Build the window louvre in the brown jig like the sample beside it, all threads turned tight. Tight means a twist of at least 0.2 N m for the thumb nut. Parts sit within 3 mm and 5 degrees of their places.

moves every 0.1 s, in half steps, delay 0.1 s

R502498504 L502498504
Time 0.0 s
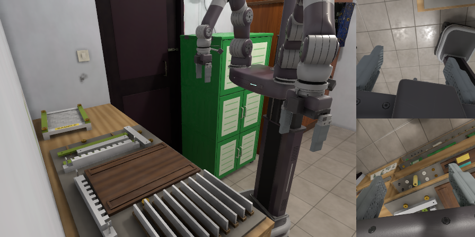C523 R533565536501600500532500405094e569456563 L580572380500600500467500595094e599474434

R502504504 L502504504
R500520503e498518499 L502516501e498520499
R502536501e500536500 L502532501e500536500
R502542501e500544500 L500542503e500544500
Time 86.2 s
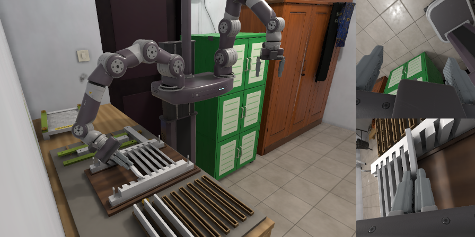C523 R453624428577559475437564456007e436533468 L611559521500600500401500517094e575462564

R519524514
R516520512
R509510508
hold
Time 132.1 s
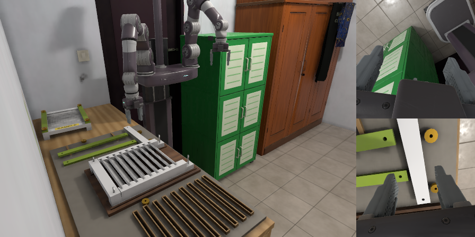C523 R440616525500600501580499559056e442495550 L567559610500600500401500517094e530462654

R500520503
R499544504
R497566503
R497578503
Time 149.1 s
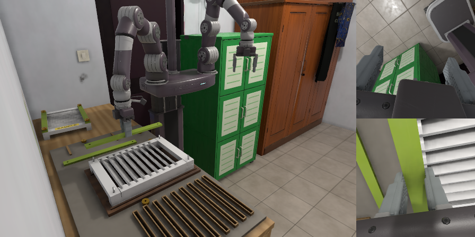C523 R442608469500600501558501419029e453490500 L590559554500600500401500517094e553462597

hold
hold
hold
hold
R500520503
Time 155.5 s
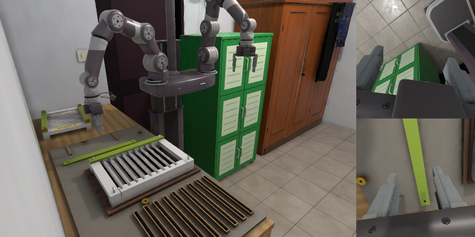C523 R404609487501600501556500417050e430492512 L590559554500600500401500517094e553462597

hold
hold
R502516501
R502538501
R502562501
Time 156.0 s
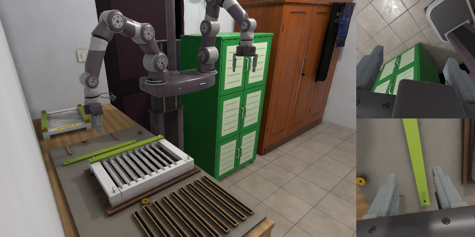C523 R404611487501600501556500417050e428495510 L590559554500600500401500517094e553462597

R502576501
R500582500
R502582501
R502570501
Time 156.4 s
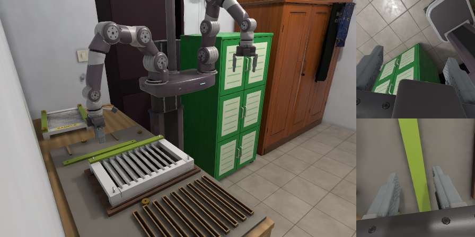C523 R404629487501600501556500417050e423509505 L590559554500600500401500517094e553462597

R503556503
R503538503
R502522501
R502510501
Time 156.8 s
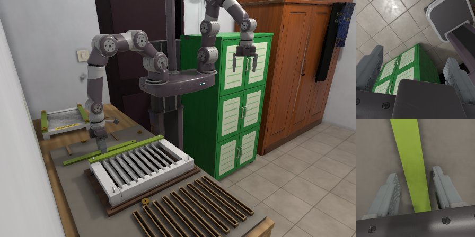C523 R404640487501600501556500417050e420517502 L590559554500600500401500517094e553462597

hold
hold
hold
R499498502500500500460
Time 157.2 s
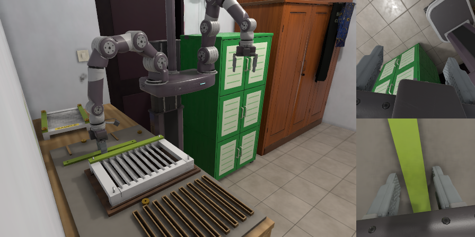C523 R404641487501600501556500417050e420518502 L590559554500600500401500517094e553462597

R499498502500500500460
R502498501499500502465
hold
R502484501
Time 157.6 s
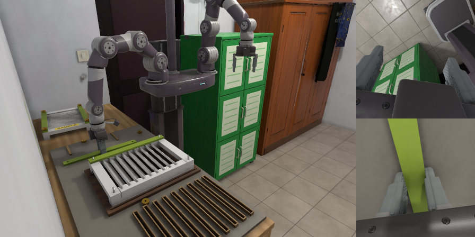C523 R404641487500600501556500417029e420518502 L590559554500600500401500517094e553462597

R502456501
R512438489
R535434472
R550434458501500498500
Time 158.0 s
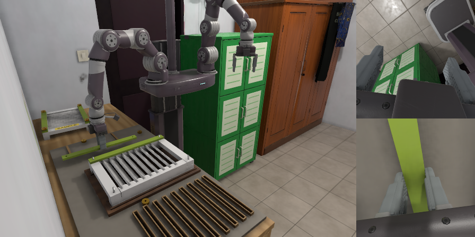C523 R406631485500600500556500417029e423511504 L590559554500600500401500517094e553462597

R556432451
R557432449
R559430448
R562436447
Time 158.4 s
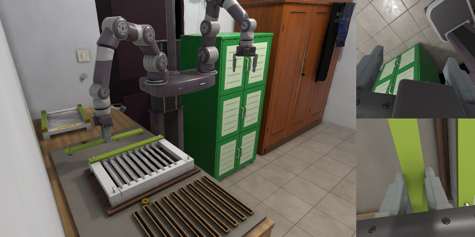C523 R418617474500600501556501417029e435499501 L590559554500600500401500517094e553462597

R565444443498498499500
R571456440
R573468434
R577482432
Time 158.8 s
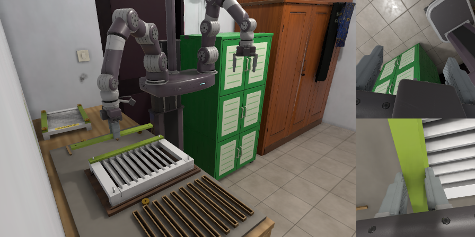C523 R432606462499600501556501417029e447492499 L590559554500600500401500517094e553462597

R577494432500498497500
R577500432
R577502429
R577504432
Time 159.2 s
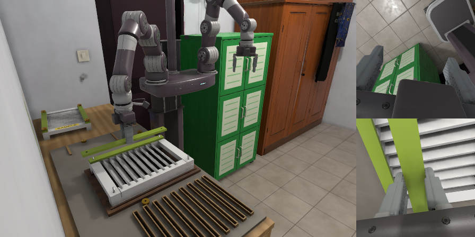C523 R449605446500600502557501418029e457495492 L590559554500600500401500517094e553462597

R577508432
R577508432
R577510432498498499500
R568510440
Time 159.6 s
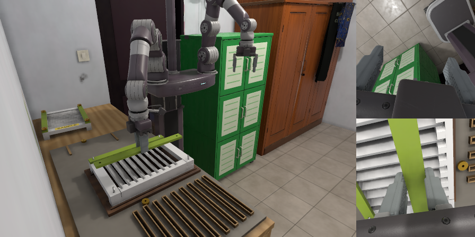C523 R466606431500600502557501418029e466503484 L590559554500600500401500517094e553462597

R552508455
R534504474
R516500490
hold
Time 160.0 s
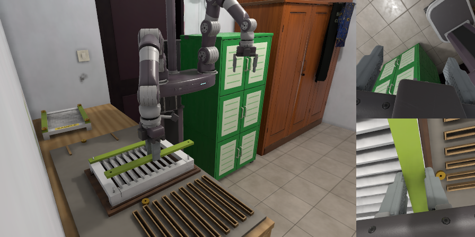C523 R476608422500600502558501418029e473511478 L590559554500600500401500517094e553462597

hold
hold
R497520500
R497544500
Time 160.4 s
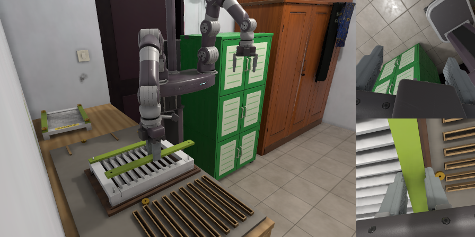C523 R475610422501600501558501418029e473513478 L590559554500600500401500517094e553462597

R499552502
R499548502
R500534503
R499518504
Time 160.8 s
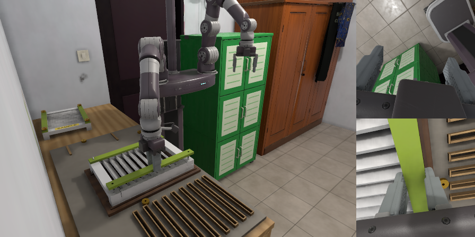C523 R475620422501600502558501418029e473519476 L590559553500600500401500517094e553462597

hold
R500498503
hold
hold
R502504501
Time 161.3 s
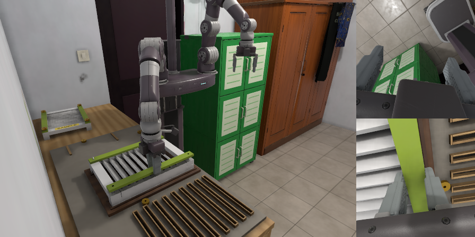C523 R475622422501600501558501418029e473521475 L590559554500600500401500517094e553462597

R503510503499500502500
R502506504
R499500504
R499498504
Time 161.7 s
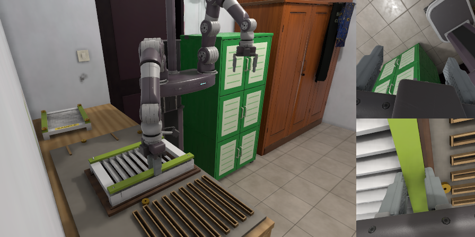C523 R475623422500600501558501418029e473522475 L590559554500600500401500517094e553462597

R502498504
R503498503
R504498501
R503498500
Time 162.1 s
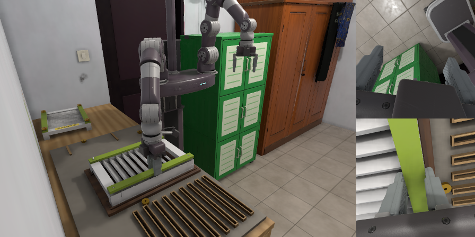C523 R475624422500600501558501419029e473522475 L590559554500600500401500517094e553462597

hold
R500498500
R497498500
hold
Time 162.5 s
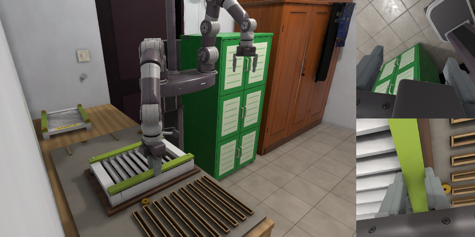C523 R475624422500600501558501419029e473523475 L590559554500600500401500517094e553462597

R497498503
R498498506
R500498506
R502500504
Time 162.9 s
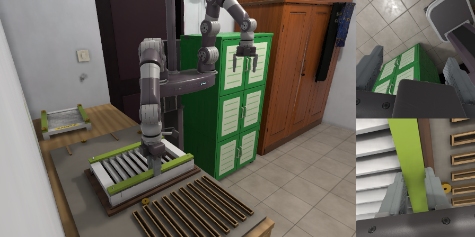C523 R475624422500600501558501419029e473522475 L590559554500600500401500517094e553462597

R503506503
R502508501
R500506500
R500502503
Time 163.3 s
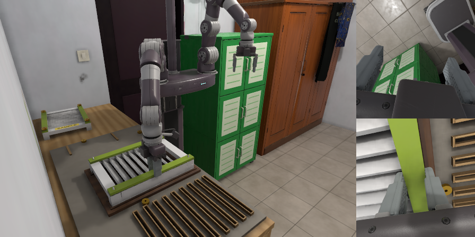C523 R475626422500600501558501418029e473524474 L590559554500600500401500517094e553462597

R500500503
hold
hold
R500500503500500500511
hold
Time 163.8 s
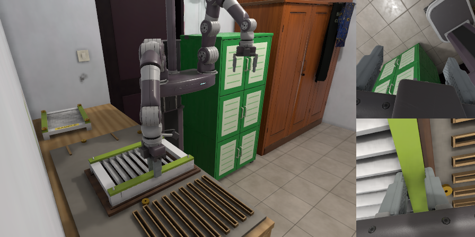C523 R475626422500600501558501418029e473524474 L590559554500600500401500517094e553462597

hold
hold
R500484503
R500462503
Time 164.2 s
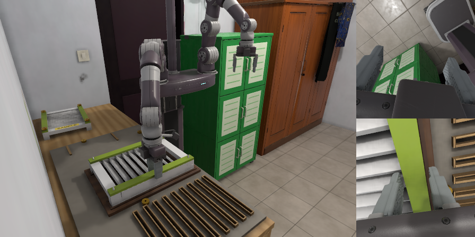C523 R475626422500600501558501418040e473524474 L590559554500600500401500517094e553462597

R508458518500478500500
R522474545500440500500
R533488566500414500500
R536490574500404500500
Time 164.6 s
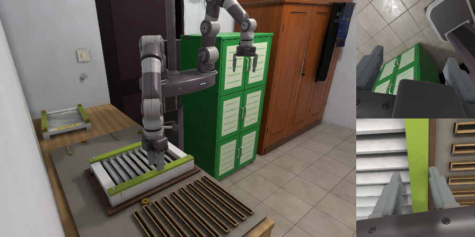C523 R478619428500600500579500439040e476513479 L590559554500600500401500517094e553462597

R537490577502402501507
R536492574502400501500
R533492566501412498500
R525494554501432498500
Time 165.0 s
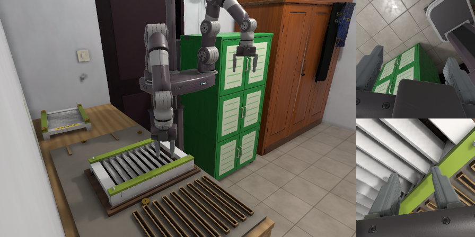C523 R486618444500600500600500509047e480504486 L590559554500600500401500517094e553462597

R515496534502456501500
R505498515502480501500
R500498506
hold
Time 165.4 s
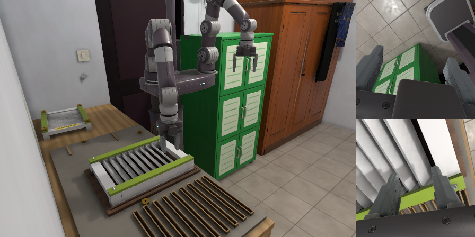C523 R489617450499600500593500536047e482502488 L590559554500600500401500517094e553462597

hold
hold
hold
B494501500
B483504500
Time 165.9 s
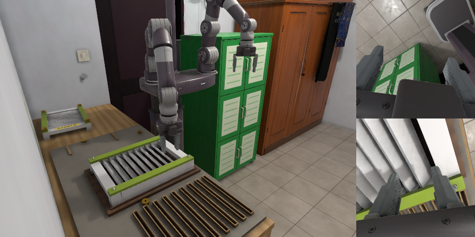C523 R489617450500600501593500535047e482502488 L590559554500600500401500517094e553462597

B470506500
R497492513498500499500 B459508499
B450510499
R498496506 B444512499
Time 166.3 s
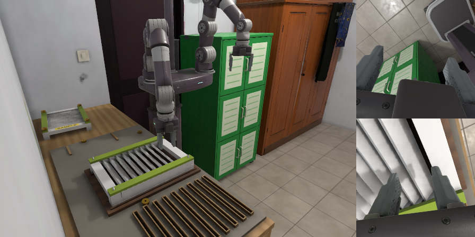C523 R483617464500600501594500535047e474502505 L584559567500600500401500517094e545462615

B440513500
B439513500
B440513499
B444512499
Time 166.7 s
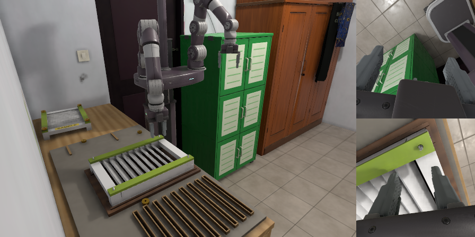C523 R473617486500600501594500535047e466502523 L575559589500600500401500517094e538462633

B449510499
R501500498 B457508499
B468507500
B480505500
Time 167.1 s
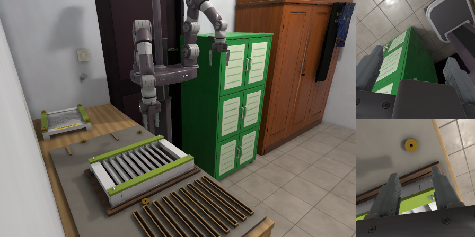C523 R462617509500600500594500535047e455503547 L564559613500600500401500517094e527462657

B491502500
hold
hold
hold
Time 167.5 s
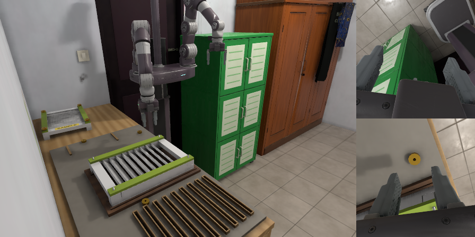C523 R461617512500600500594500535047e454503550 L563559616500600500401500517094e526462659

hold
hold
hold
hold
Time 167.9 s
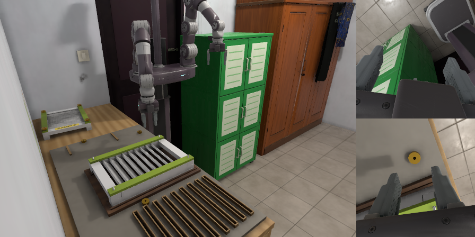C523 R461617512500600501594500535047e454502550 L563559615500600500401500517094e526462659

hold
hold
R497518503
R497540503
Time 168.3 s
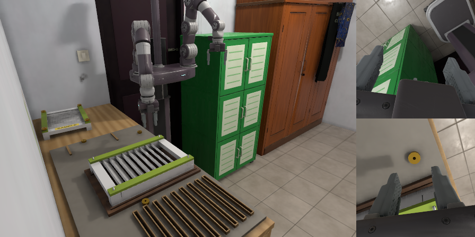C523 R461618511500600501594500535047e454504549 L563559615500600500401500517094e526462659

R497562503
R498574499
R500570500
R499556502
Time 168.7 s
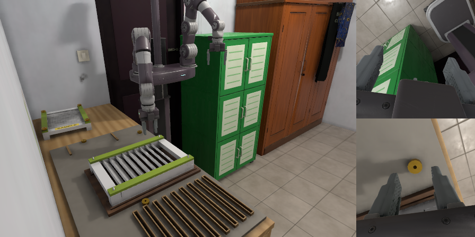C523 R461632511500600501594500535047e455516544 L563559615500600500401500517094e526462659

R499538504
R499524504
R500510503
hold
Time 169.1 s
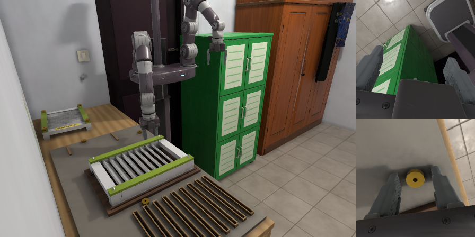C523 R461640512500600501594500535047e455521542 L563559615500600500401500517094e526462659

hold
R499498502500500500460
R499498502500500500460
R500498503500500500471
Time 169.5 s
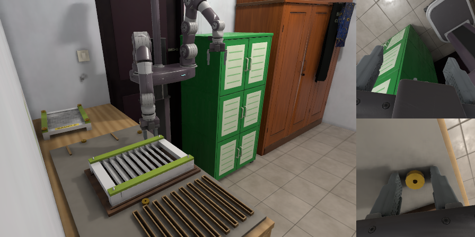C523 R461641512500600501594500535029e455521542 L563559615500600500401500517094e526462659

hold
R500482503
R499456502
R504448495500480500500
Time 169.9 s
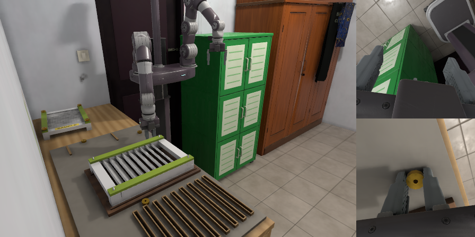C523 R461639512500600501594500535025e455520542 L563559615500600500401500517094e526462659

R510460488500444500500
R514472481500418500500
R516474479500406500500
R517474478500404500500
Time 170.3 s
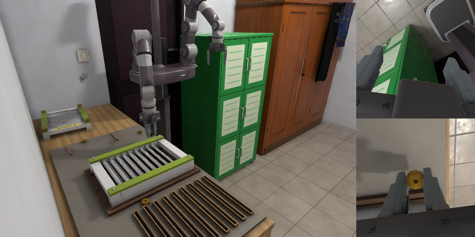C523 R463630509500600501574500567025e456514544 L563559615500600500401500517094e526462659

R517472478500404500500
R516472479500402500500
R516472479500402500500
R517472478498404499500
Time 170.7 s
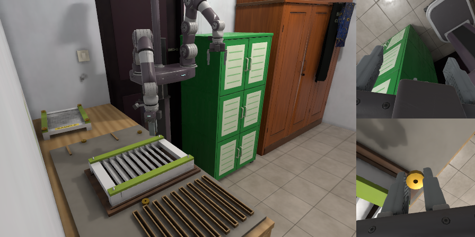C523 R466625504500600501509499600025e457512544 L563559615500600500401500517094e526462659

R516474479498404499500
R517472478498402499500
R516472479499402502500
R516472479499404502500
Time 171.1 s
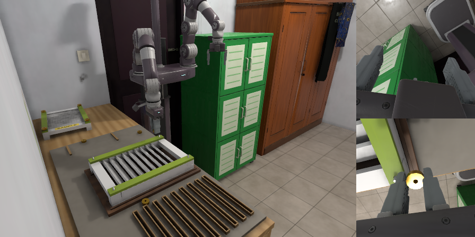C523 R470618498500600501432500573025e459511544 L563559615500600500401500517094e526462659

R517474480500404500500
R516476482498414499500
R510480485498434499500
R507486492500458500500
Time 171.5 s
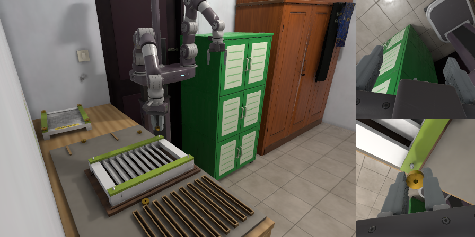C523 R474613493500600500401500514025e460511544 L563559615500600500401500517094e526462659

R501494498500482500500
hold
R500498503
hold
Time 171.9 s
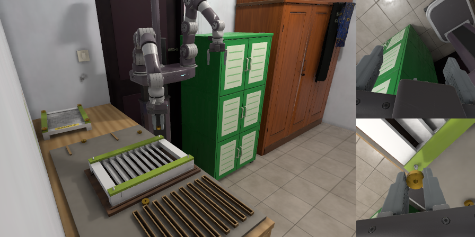C523 R474612492500600500400500501025e461511544 L563559615500600500401500517094e526462659

R500508503
R497526503
R497534503
R500532503
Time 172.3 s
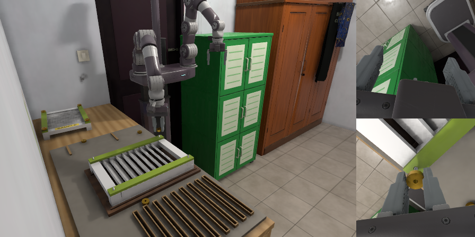C523 R474617492500600501400500501025e461515542 L563559615500600500401500517094e526462659

R502526501
R500518503
R500510503
hold
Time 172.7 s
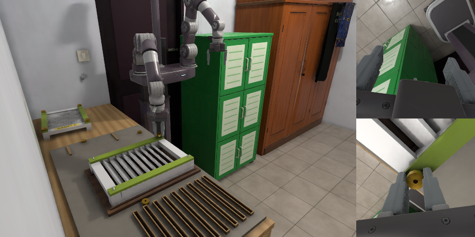C523 R474622492500600500400500501024e461518541 L563559615500600500401500517094e526462659

hold
hold
R499502502502548501500
R499502502502598501500
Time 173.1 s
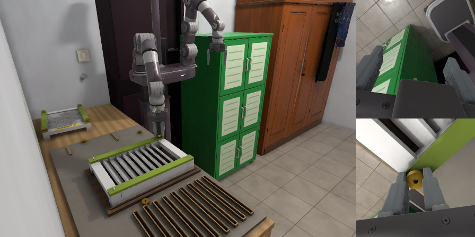C523 R474622492500600500401500516024e461518541 L563559615500600500401500517094e526462659

R499502502500616500500
R500502503501618498500
R500502503501620498500
R499502502501620498500
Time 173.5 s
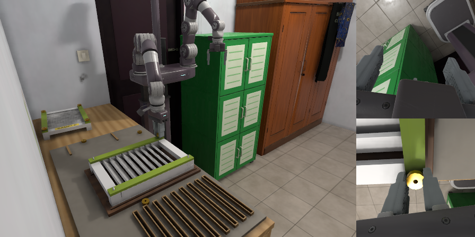C523 R474622492500600500450500587024e461518541 L563559615500600500401500517094e526462659

R499502502501618498500
R499502502500618500500
R499502502500618500500
R499502502501618498500
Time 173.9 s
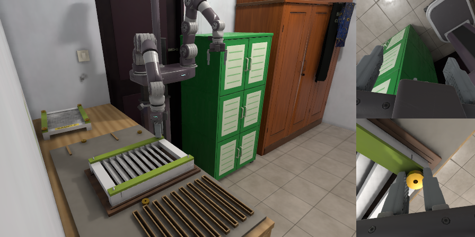C523 R474622492500600500537500593024e461518541 L563559615500600500401500517094e526462659

R500502503501618498500
R500502503501620498500
R499502502500618497500
R499502502500618497500
